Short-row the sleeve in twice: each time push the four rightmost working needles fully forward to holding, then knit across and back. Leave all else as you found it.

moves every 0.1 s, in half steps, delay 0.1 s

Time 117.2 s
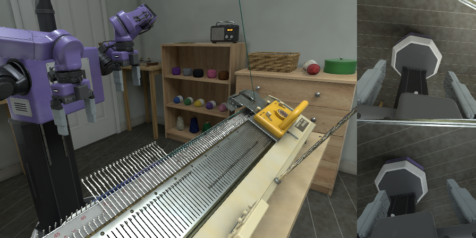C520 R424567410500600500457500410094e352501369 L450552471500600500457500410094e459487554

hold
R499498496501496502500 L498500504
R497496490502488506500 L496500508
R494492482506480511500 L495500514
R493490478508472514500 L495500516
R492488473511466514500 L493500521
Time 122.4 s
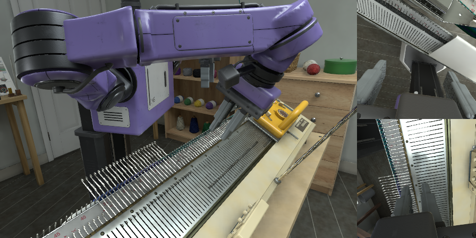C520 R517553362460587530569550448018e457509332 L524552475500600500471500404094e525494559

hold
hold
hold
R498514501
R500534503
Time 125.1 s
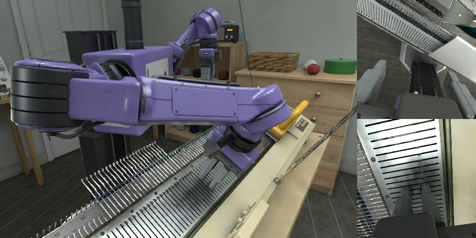C520 R511584368460587531569550447018e453523328 L525552475500600500471500404094e525494559

R468478524
R473480521
R479484516
R486490511
R491494507
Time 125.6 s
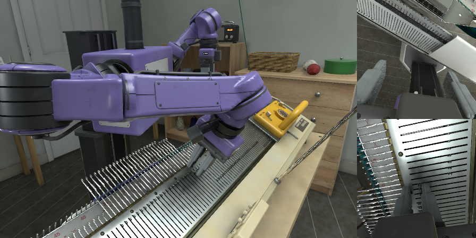C520 R505580373461587530569550447018e448524327 L524552475500600500471500404094e525494559

R495496504
hold
hold
hold
R506486498500500500500
R518476494
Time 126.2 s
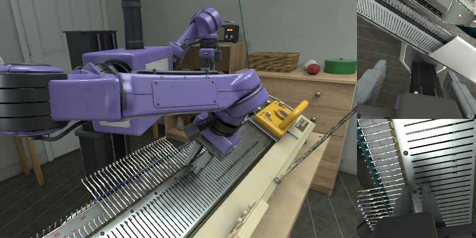C520 R505579373461587530569550447019e448524327 L525552475500600500471500404094e525494559

R532468503499500496500
R545472516498500491500
R561476536497500487500e547474509
R576480552497502482532
R588478568496502478500
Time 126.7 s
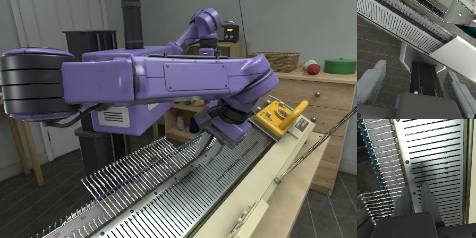C520 R514573376466589529571545447018e457518329 L524552475500600500471500404094e525494559

R594478576496502475500
R597476579496502472500
R598476578496504472500e575470535
R598476578496504472500e573472539
R600476580498502474500e574476544
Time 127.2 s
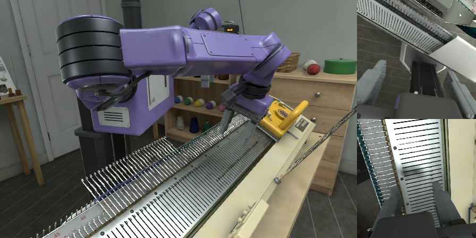C520 R536568394483595526578529444050e475509337 L524552475500600500471500404094e525494559

R600474580498502474500e574478549
R600474580495502474500e570478555
R598474578495504474500e568480559
R598474578496504472500e563482562
R600472577496502472500e561486566
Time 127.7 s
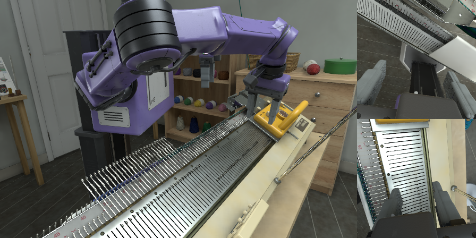C520 R558562412502597523581512442050e491504350 L524552475500600500471500404094e525494559

R600474577496502472500e558488572
R600474577496502472500e556490576
R600476577496502472500e554494580
R597484574495502474500e551502579
R592500570496502475500e548510579
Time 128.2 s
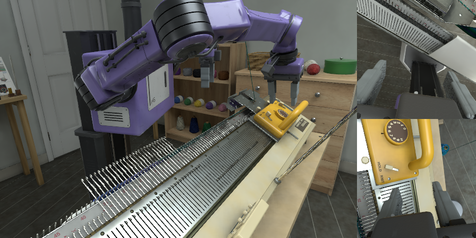C520 R581557429522596520580494441050e504503368 L524552475500600500471500404094e525494559

R582524560497502480500e545522571
R574546549499502486500e541534562
R560564535498502491500e535542549
R546570523e528544536
R531562514
